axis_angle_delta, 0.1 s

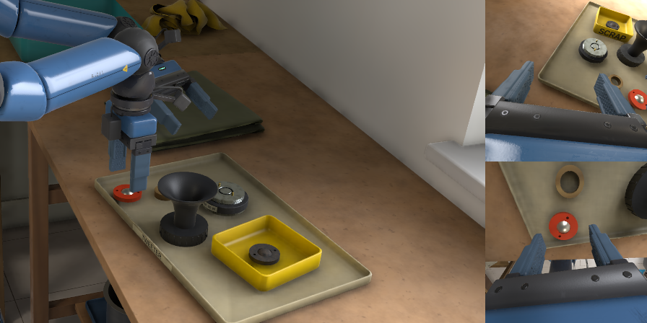R 377 -54 55, 0 0 -100, 15 -99 0, 68. L 539 56 93, 39 -80 -46, -90 -44 0, 94. Base. Camera -31 -1185 736, 43 77 -47, 90 -43 11

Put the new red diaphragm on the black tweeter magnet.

right position: 0.1 0.2 -1.1
left position: 0.0 0.0 0.0; rotation: -0.99 -0.16 0.01 0.1
base: 0.0 0.0 0.0
